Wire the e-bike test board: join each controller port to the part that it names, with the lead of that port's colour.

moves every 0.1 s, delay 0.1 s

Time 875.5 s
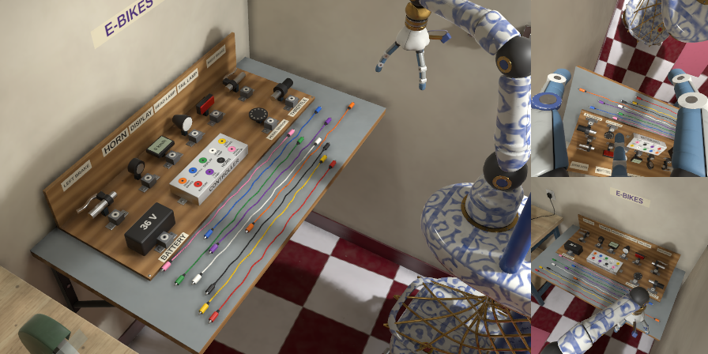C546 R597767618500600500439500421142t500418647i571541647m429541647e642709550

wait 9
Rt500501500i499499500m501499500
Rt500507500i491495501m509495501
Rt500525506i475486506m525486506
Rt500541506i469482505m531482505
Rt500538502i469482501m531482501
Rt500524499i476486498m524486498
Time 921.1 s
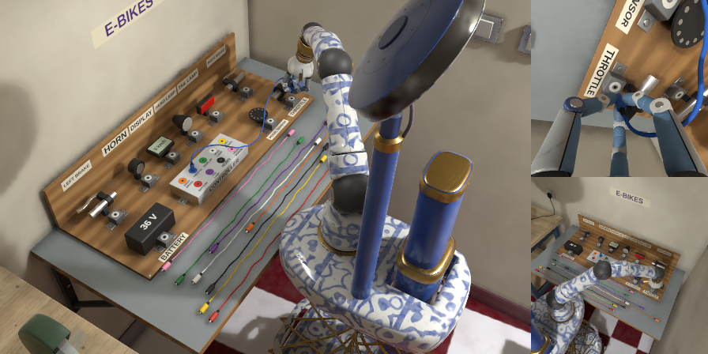C546 R516826672477596514419473552009t500486645i511507645m491505644e540740586

R499507501
R499508501502500500500
R499508501
R499506500501501500500
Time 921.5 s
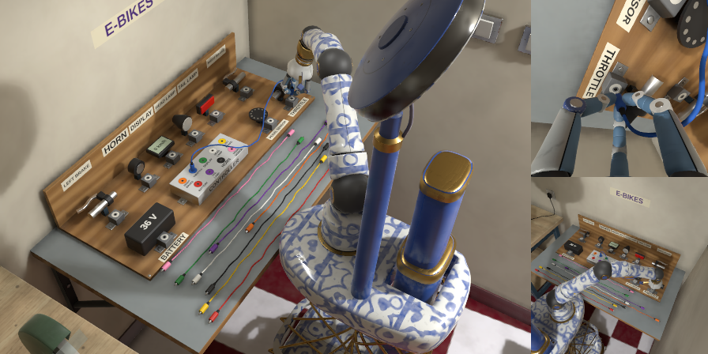C546 R516829673477596517419472551009t500486645i511507645m491505644e540741586

R500506500m519495490
R500506500
R500506500
R500504500
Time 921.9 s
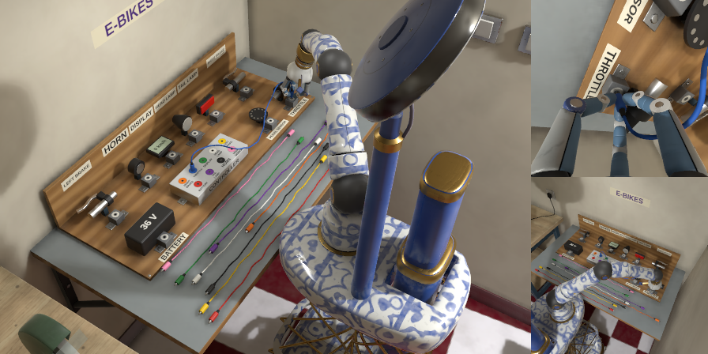C546 R516831673477596517419471552009t500487645i510507645m491506645e540741587

hold
hold
Ri480489486m518492488
R499505501t500517490i474485479m524487482
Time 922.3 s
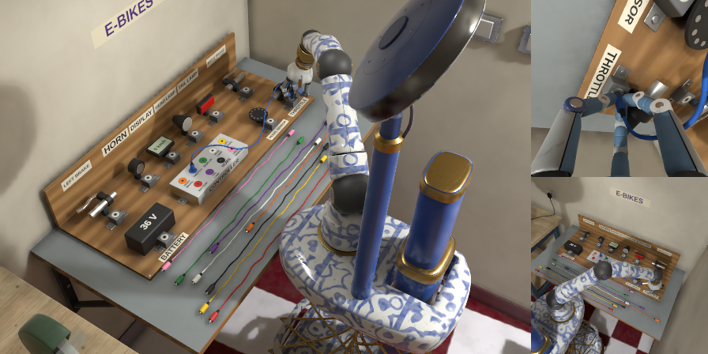C546 R516832673477596517419471552008t500487645i510508645m492507645e540741587

R499508501t500518489i472484478m525486480
R499512501m526486480
R499514501t500518490
R498515501t500519489i475482480m524483479
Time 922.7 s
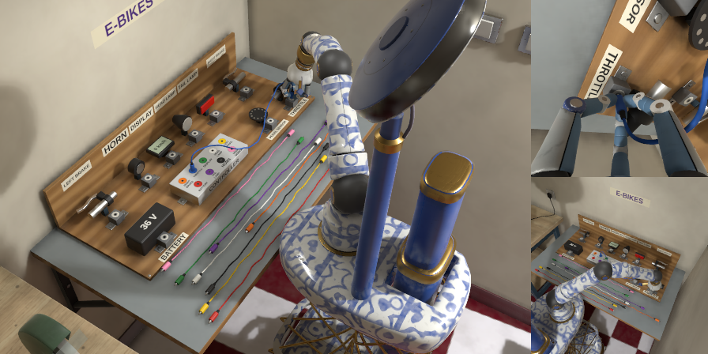C546 R516833673477596518420471552007t500488643i508509644m493508644e540742587

hold
hold
hold
hold
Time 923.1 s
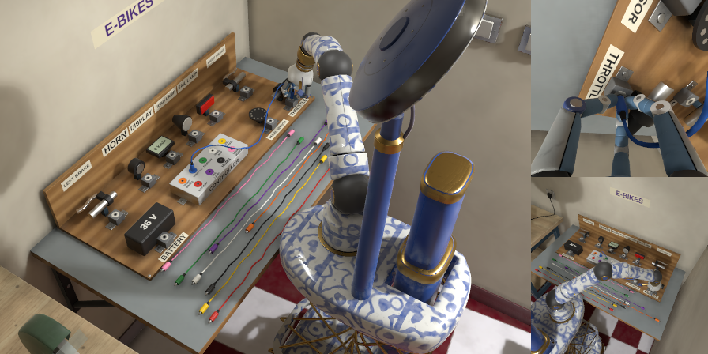C546 R517834673477596518420471552007t500489643i507511644m494509644e540742587

hold
R497510500
R497509500
R496512500
R496515500
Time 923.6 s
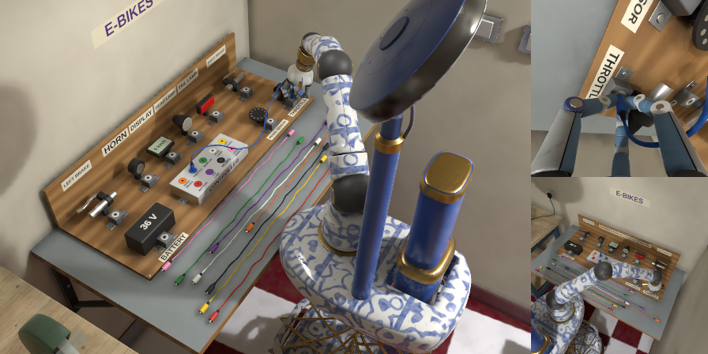C546 R517834673477596518420471552007t500489643i507511644m494509644e540742587

R496516500
hold
R496515501
hold
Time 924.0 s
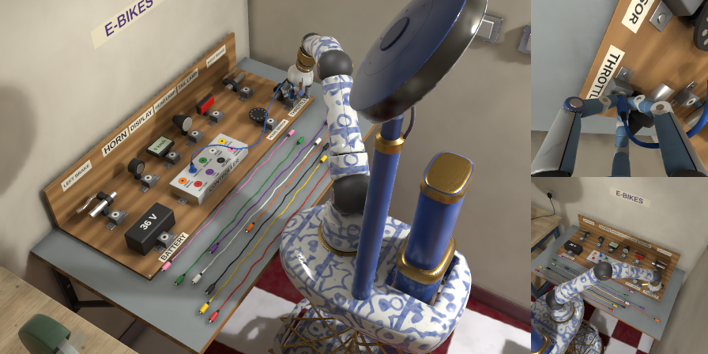C546 R517834673477596518420471552007t500490641i505513644m495510643e540742587

Rt500515492m521481481
R496513501i478480480m522483481
R497506501t500510496i484483487m516487488
R499500501t500500502i497491497m502495498
R499499500t500493505i507498502m492501503
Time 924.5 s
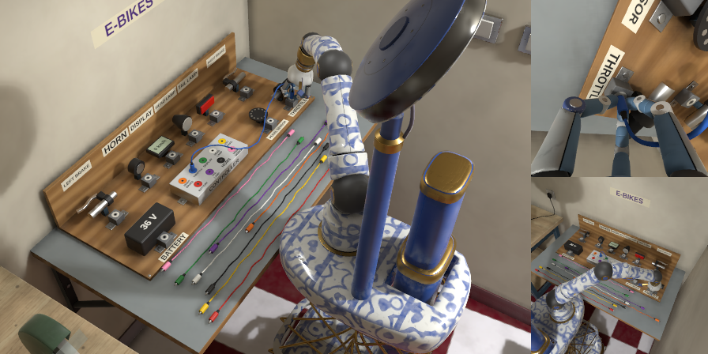C546 R517834673477596517419472552008t500489643i506512645m494509644e540742587

Rt500493504i509498502m490502503
Rt500493504i510497502m490501503
Rt500492503i507498501m495500501
Rt500492504i502499500
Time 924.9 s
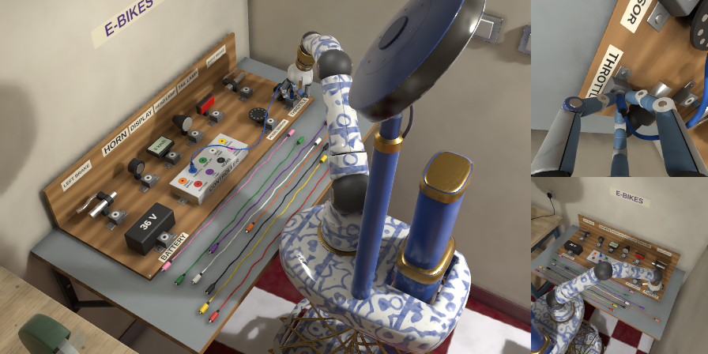C546 R516833673477596517419471552018t500486645i517509647m484510647e540742587

Rt500491504i499500500m500499500
Rt500490504
Rt500490504
R500500500t500489505
Rt500488505
Rt500489504
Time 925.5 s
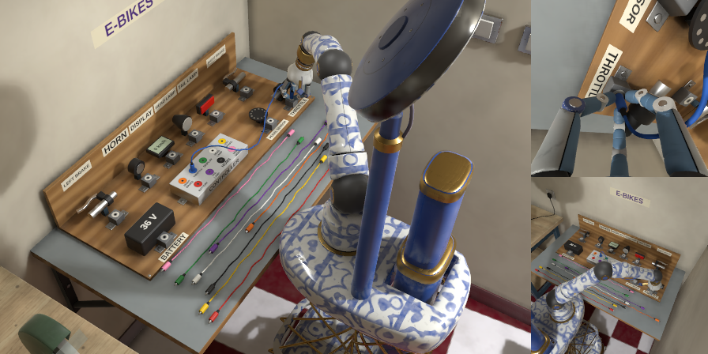C546 R516832673477596517420471552020t500483646i516509647m484509647e540741587

hold
Rt500489503i501500500m499501500
Rt500488503i501501500
R501503500t500488503
hold
Rt500489503
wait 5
R501503500500500501500
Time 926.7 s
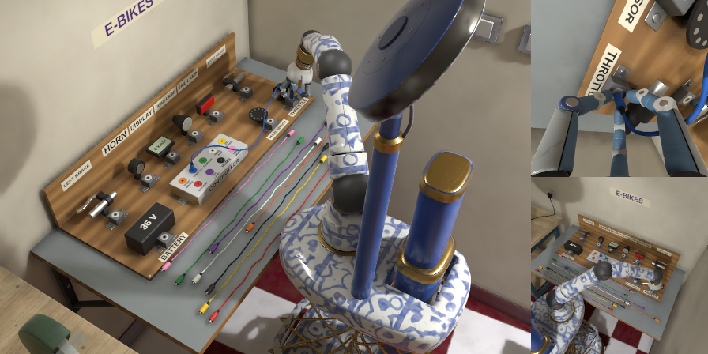C546 R516832673477596517420471552024t500480646i517510647m483510647e540741587

R501502499501499503500
R501500499501499505500
R501498499501499506500t500491503
R500496500502499505500t500502500
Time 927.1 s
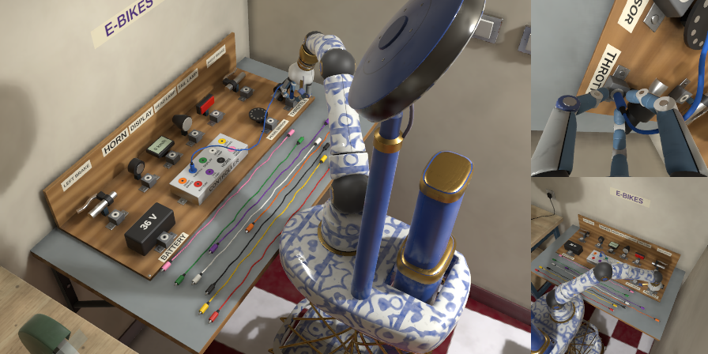C546 R516832673471594518421466551030t500471649i517510647m483510647e543740587

R500495500502500503500t500508498
Rt500508498
R500499499500500501500t500505498
hold
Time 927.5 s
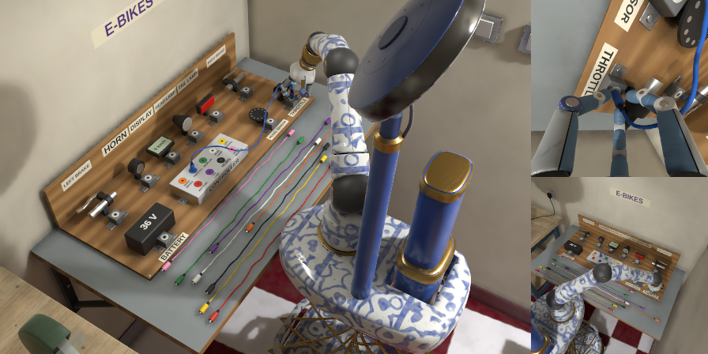C546 R516830673468593520422463550024t500479647i517510647m483510647e545739586

R500500500
hold
Rt500503500i497498500m503498500
Rt500505500i495497500m504497500
Rt500505500m505497500
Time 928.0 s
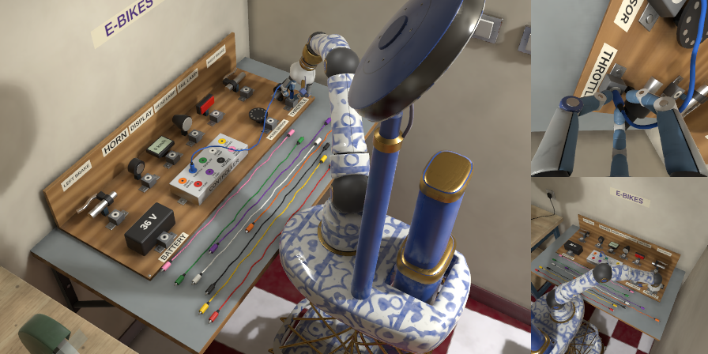C546 R516830673468593520422462550020t500482647i516509647m484509647e545739586

Rt500499500i495497500m505497500
Rt500501500i498498500m503499500
Rt500508496i492495495m507496495
Rt500514494i486492490m513493491
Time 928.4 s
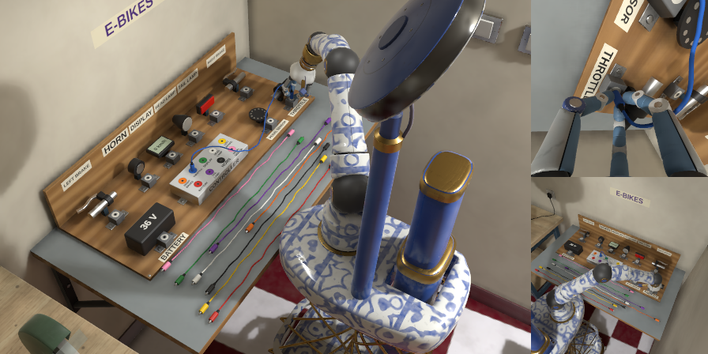C546 R516830673468593520422462550013t500483647i512507647m489506647e545739586

Rt500512495i487493492m511494493
Rt500512494i486492491m512493493
hold
Rt500513494m512493492
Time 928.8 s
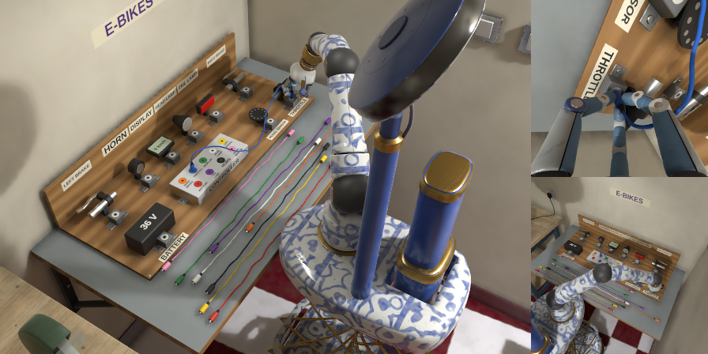C546 R516831673468593520422463550009t500485646i510506646m491505645e545739586

Rt500514493i484490490m514492491
Rt500516492i482489488m516491489
Rt500517491i480488486m518489487
hold
Rm518490488
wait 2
R499501500t500523487i474484479m524486481
R499503500t500524485i472484477m526485479
R499506500t500524485i472483477
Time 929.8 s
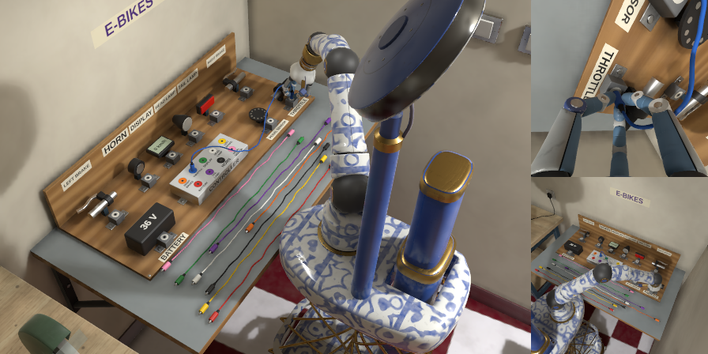C546 R516831673468593520422463550008t500486646i510506646m491505645e545740586

R499509501m526485479
R498511501
R498514501
hold
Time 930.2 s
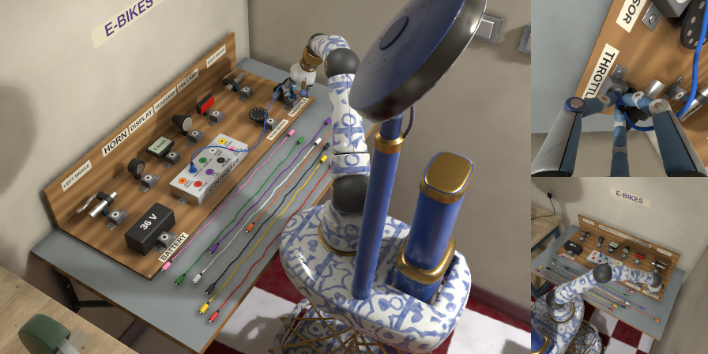C546 R516832673468593520422462550008t500487645i510508645m492506645e545740587

hold
hold
R499504501t500511494i485490490m514491491
R500499501t500499500i499500500m501500500
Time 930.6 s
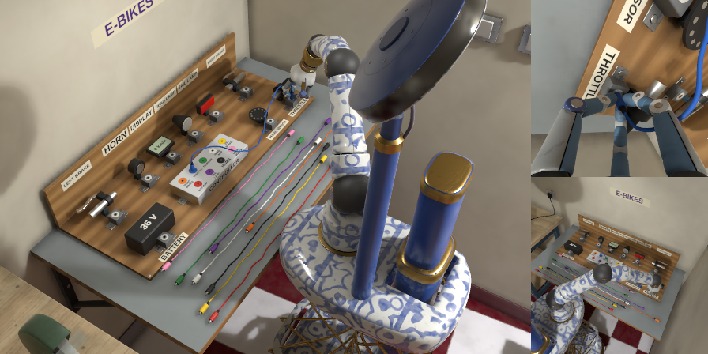C546 R516832673468593520422462550008t500487644i510508646m492507645e545740586

R500499501i500501500m499500500
R500497500t500499500i500501500m499501500
R503485497i500500499
R506471494500498499500i500500499
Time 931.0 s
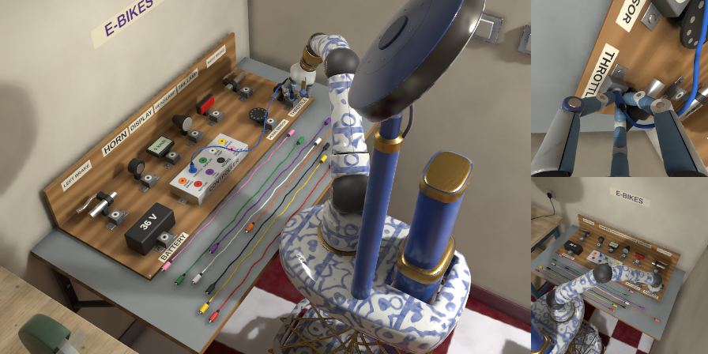C546 R516829672468593520422462550013t500484645i512509646m490508645e545739585

R509459490503490494500t500501499
R508454487507480489500t500500501i503501500m496501500
R503457482508474486500t500498501i504500501m495501501
R499465478507472485500
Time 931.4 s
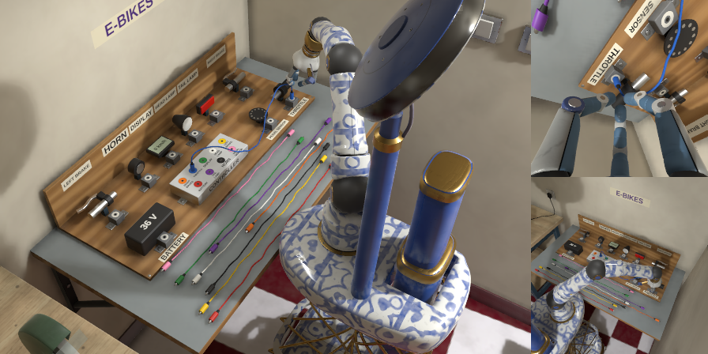C546 R520811667476595521408471525016t500484646i514509646m487508645e545729576

R496474474506471484500t500498501m497501501
R494483470506471484500m498501501
R492492468505471484500t500499501
R492499468503471483500
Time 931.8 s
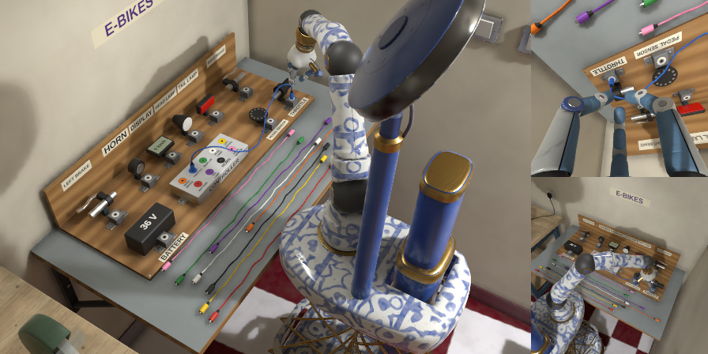C546 R518803655489597522402493481020t500482647i515509647m485509646e543720564

R492506468502471483500
R492512468501471484500
R492519470500471484500
R492526473499472483500
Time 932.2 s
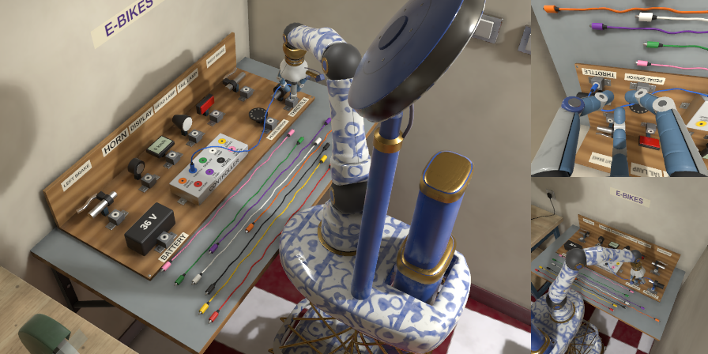C546 R515808641503597523420516442020t500482647i515509647m484509646e540716556

R492535475498473484500
R492541478497476486500
R494539485498485491500
R496532493
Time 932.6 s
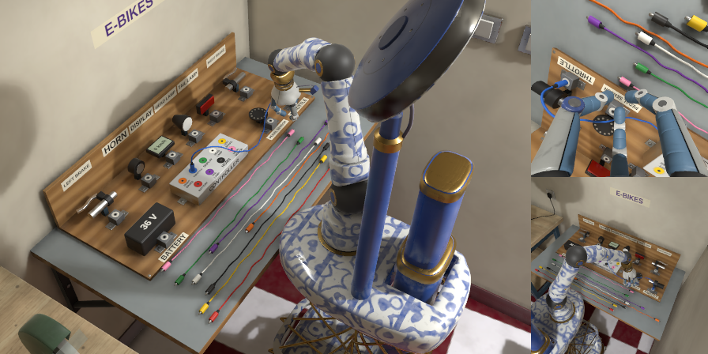C546 R512824632514596523449527419020t500482647i515509647m484509646e535718558

R498518497
hold
hold
hold
R499500499494500503500
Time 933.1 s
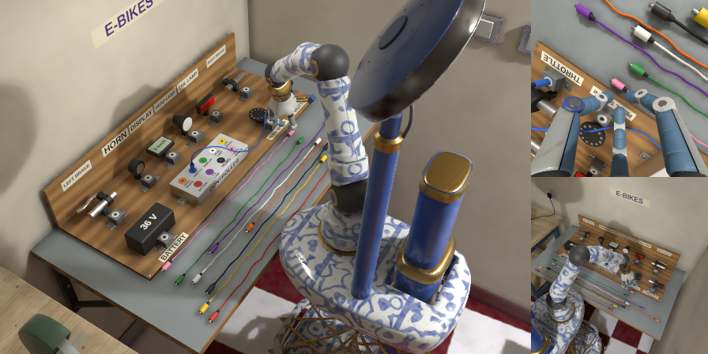C546 R511829631515596523449527418020t500482647i515509647m484509646e534719560

R497501496489500507500
R496503495486500509500
R496503496485500510500
R496504497484500510500
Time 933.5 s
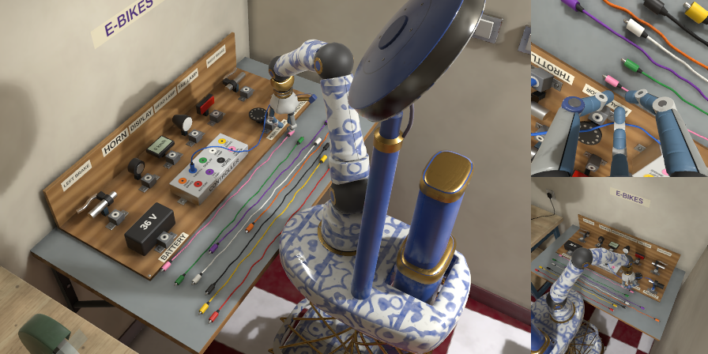C546 R510830629505600507447509416020t500482647i515509647m484509646e539722566

R498505497484500510500
R498506497484500510500
R498507498484501510500
R498509498484501510500
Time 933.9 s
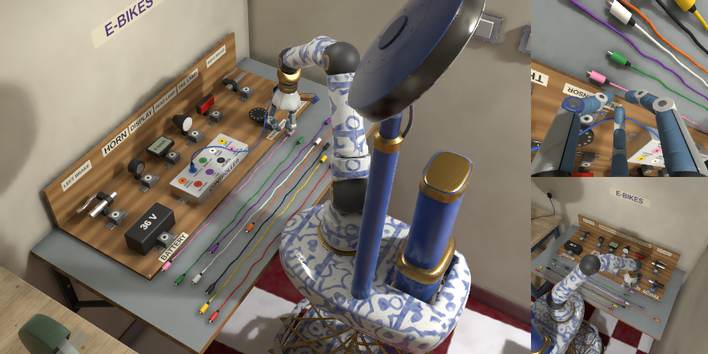C546 R508832627490598484448481417020t500482647i515509647m484509646e544729575

R498511498486500509500
R499514498491500506500
R499515498
R499513499
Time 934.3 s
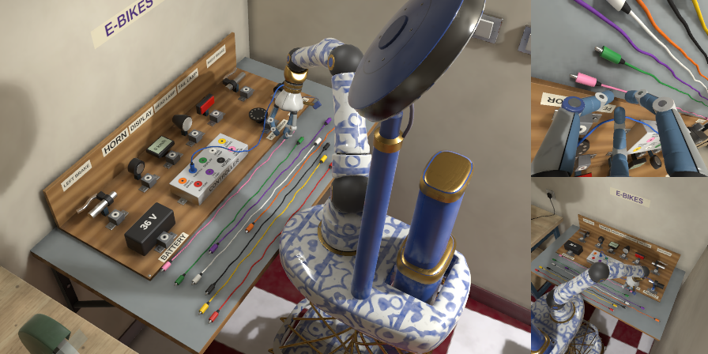C546 R507837626479592467450461422020t500482647i515509647m484509646e547736583

R500510500
hold
Rt500499500
R500501500
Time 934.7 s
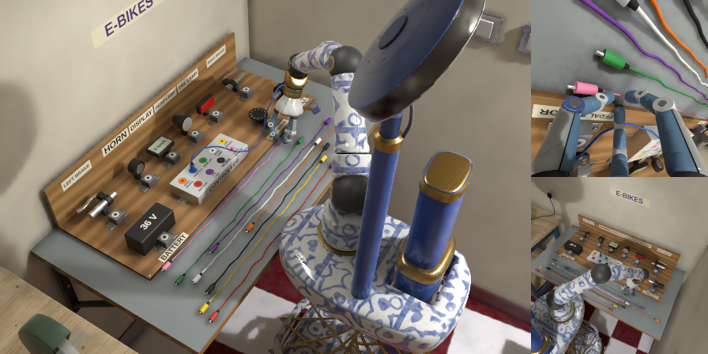C546 R507840626479592468450462422019t500483646i515509647m484509646e547737584

hold
hold
Rt500497501
hold
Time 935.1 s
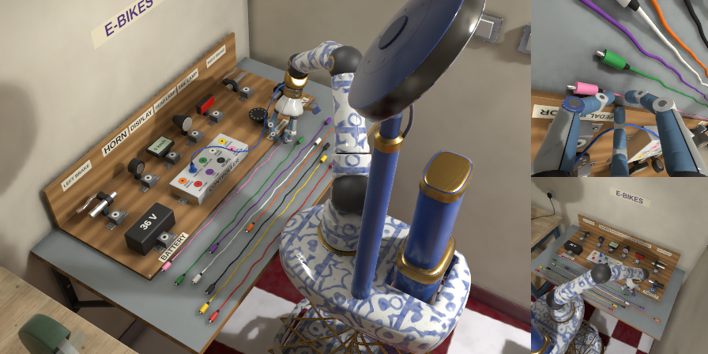C546 R507840626479592468450462422019t500483646i515509647m484509646e547737584

R501501499
R502502498t500497501
R504502497
R506501497t500496502
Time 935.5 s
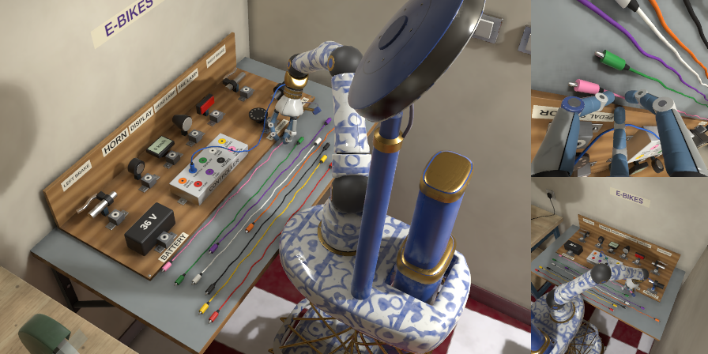C546 R507841626479592468450462422019t500483646i515509647m484509646e548736584

R506501496
R506501496t500495502
R505501496t500495502
R504499497
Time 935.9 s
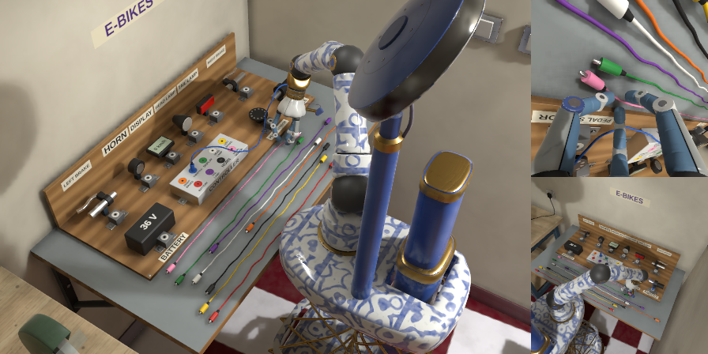C546 R510841624479592468450462422019t500483646i515509647m484509646e549735583

R503496498t500495502
R502492500503500498500t500495502
R501488501508500495500
R501487501512501492500t500502499
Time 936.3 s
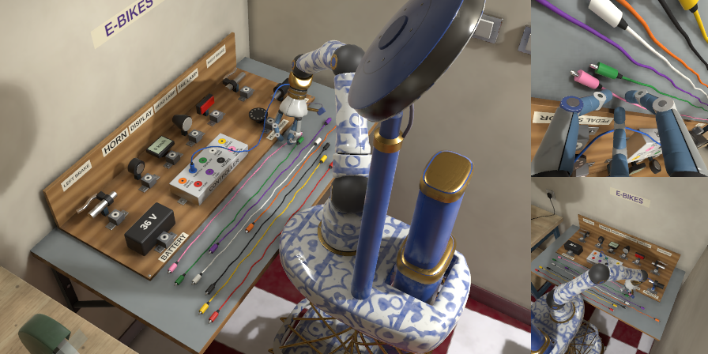C546 R511838624481594471450466421022t500478648i515509647m484509646e548732579

R501488501513501491500
R502490501513501491500t500503499
R503492502513500491500
R503492502514500491500t500501500
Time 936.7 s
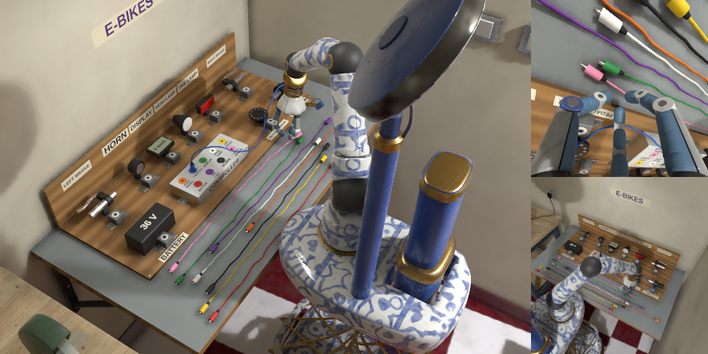C546 R512834625494599490445488417021t500481647i515509647m484509646e543724569

R503493503514501491500
R504493503514501491500
R504493504513501491500
R504493504512500492500
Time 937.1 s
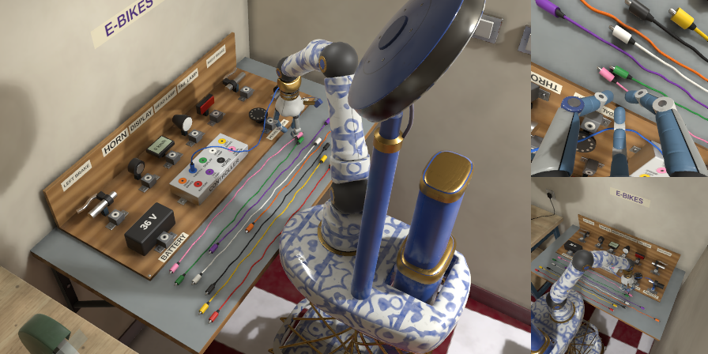C546 R514831627507599510445512418020t500481647i515509647m484509646e538719561

R504495504510500494500
R503496502506500496500
hold
hold
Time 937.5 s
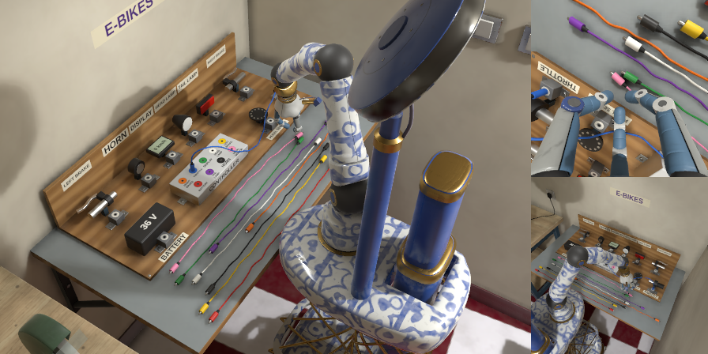C546 R516829629515596522446526420020t500481647i515509647m484509646e535718557

hold
R504507503500504500500
R508514505500507500500
R508519506500509500500
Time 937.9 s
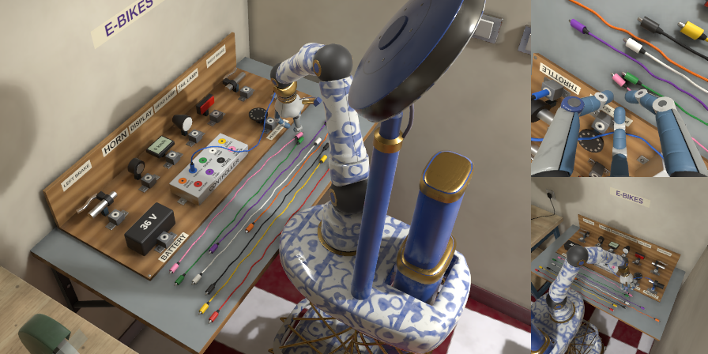C546 R517831629516596521443527422020t500481647i515509647m484509646e535719560

R507520505500510500500
R504518504500509500500
R502515502501506500500
R501511500501503500500
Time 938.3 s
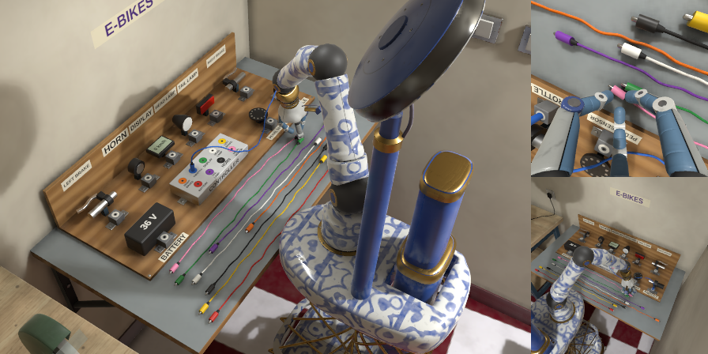C546 R519839631519596519433526430020t500481647i515509647m484509646e532723565

R501508500500501500500
R502506502i504502502
R503504503i506504503
R504503503
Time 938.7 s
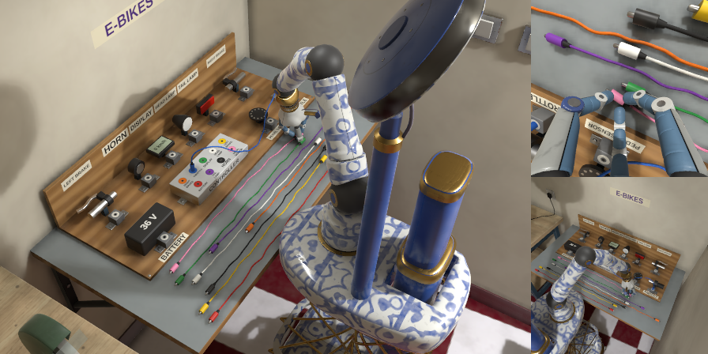C546 R520841632519596519432527432019t500483646i514508646m484509646e531724566

R504503503i503502501
R503502502t500498501i501500500
Rt500498501i499499500
R501502500
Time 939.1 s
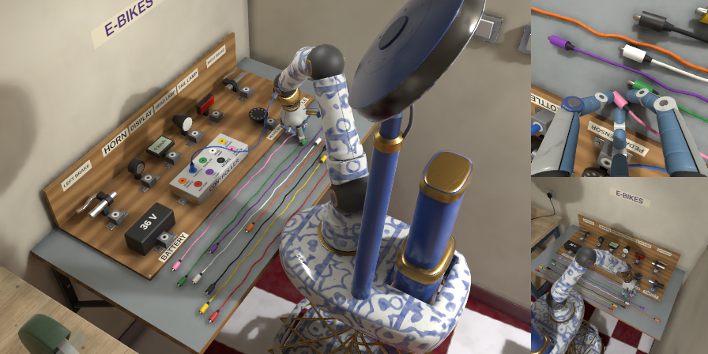C546 R521842633519596519432527432021t500482646i517510647m484509646e532724567

hold
Rt500499501
hold
hold
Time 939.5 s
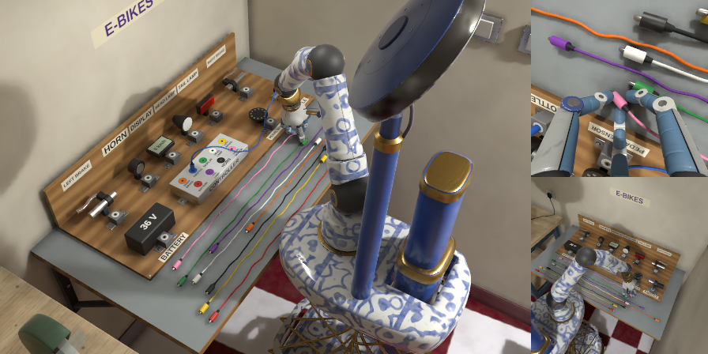C546 R521842633519596519432527432021t500481647i516509647m484509646e532724567

hold
Ri495497500m504497500
hold
Rt500501500i494497500m504497500
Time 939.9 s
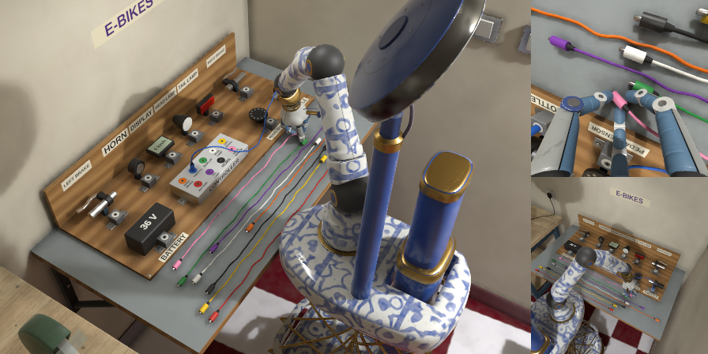C546 R521842633519596519432527432018t500481647i514508647m486508647e532724567

Ri498499499
Rt500505498i494496496m504498497
Rt500507497i492495495m506497496
hold
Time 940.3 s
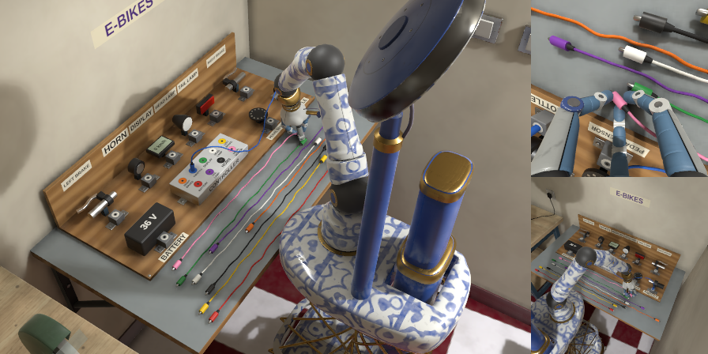C546 R521842633519596519432527431014t500481646i512507647m489506646e532724567

Rt500507497i491495495m507496496
R500500499t500508497i490494494m508496496
Ri489493494m509495496
Rt500509497i489492494m510495495
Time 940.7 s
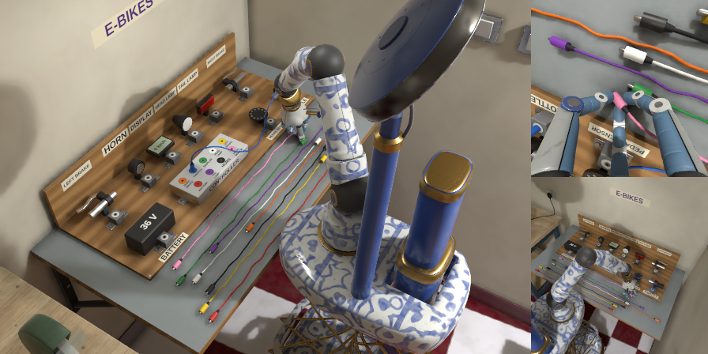C546 R521842633519596519432527432013t500482646i511507646m489506646e532724567

R500500500t500509496i488492493
R500499500
R500497500
R500496500
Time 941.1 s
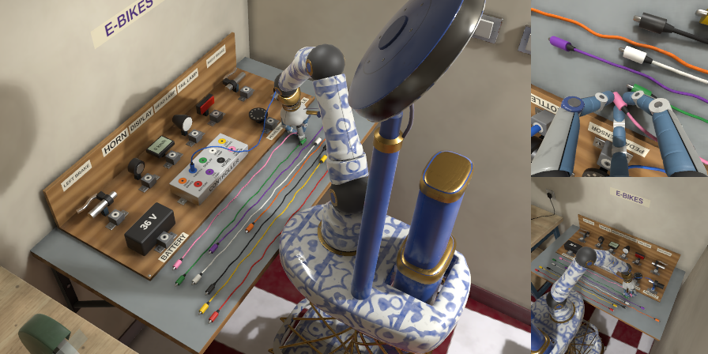C546 R521841633519596519432527431011t500484645i511506646m489505646e532724566

R500495500
R500496500i491494494m510495494
hold
hold
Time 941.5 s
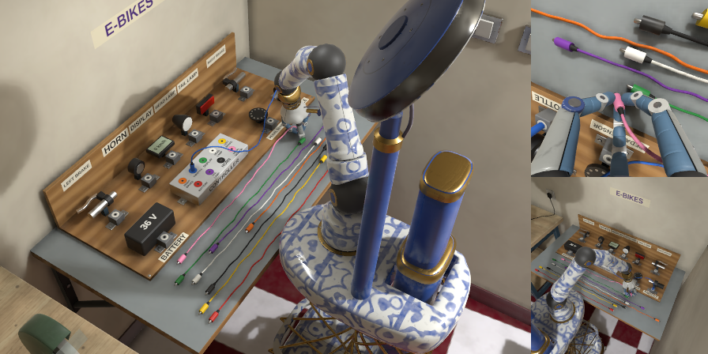C546 R521840633519596519432527431009t500484645i510506645m490505645e532723566

hold
hold
R499486499
R497472497t500512495i485491491m514492491
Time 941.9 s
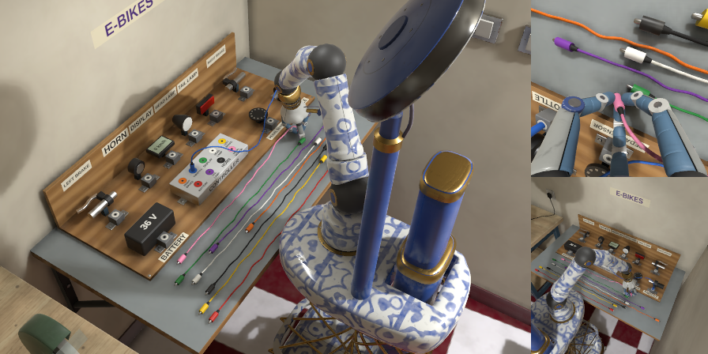C546 R521838633519596519432527431009t500484645i510506645m490505645e533722565

R493461493499500501500t500514493i482489488m517490488
R487455491498500502500t500514493
R481454488495500504500t500514493m518490488
R476457485492500506500
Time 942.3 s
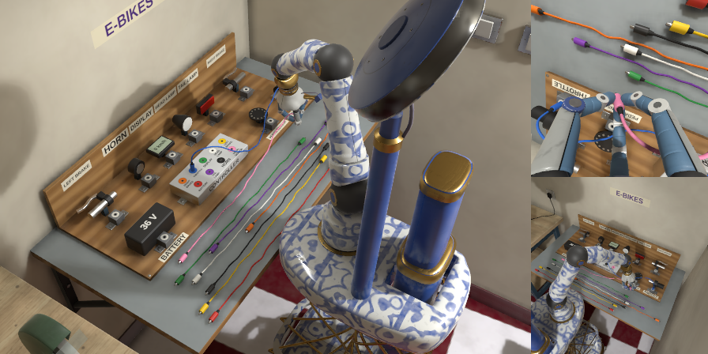C546 R516819629516597516432522431008t500485645i509505645m491505645e536716555

R470462484491499508500
R465467483490499509500
R461474482489499509500
R457482482488499510500
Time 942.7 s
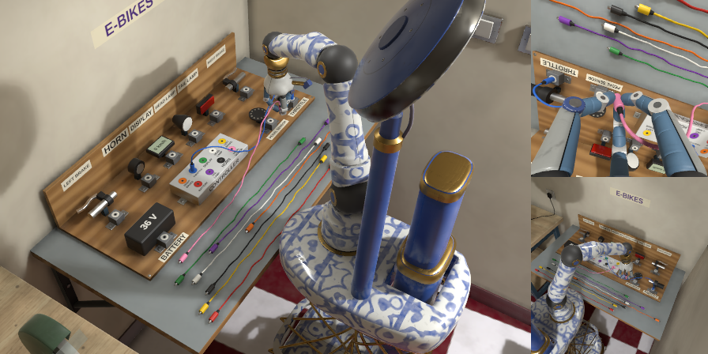C546 R501805621503600503431504428008t500485645i509505645m491505645e537715552

R454492482488499511500
R453501481489499510500
R454512481490499510500
R457522481491499509500
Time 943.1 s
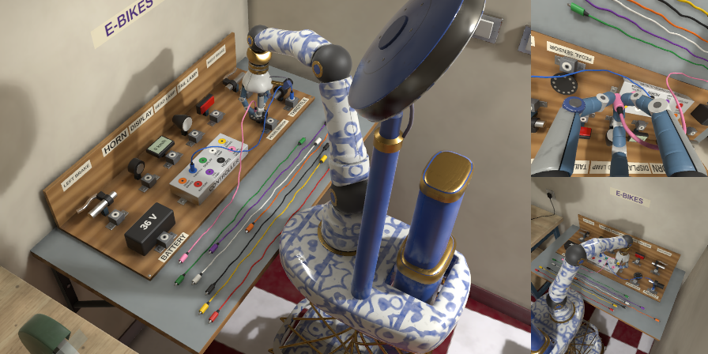C546 R481805613489599487433483428008t500485645i509505645m491505645e533718558

R463531482493499507500
R470536484495500506500
R480534488497500504500
R488527493
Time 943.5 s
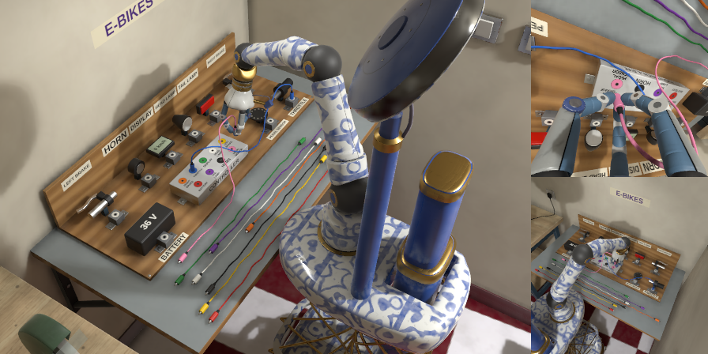C546 R467818606482596479435472429008t500485645i509505645m491505645e529723564

R495515497
R499505499
Rt500515492i483489489m517490489
R500499500
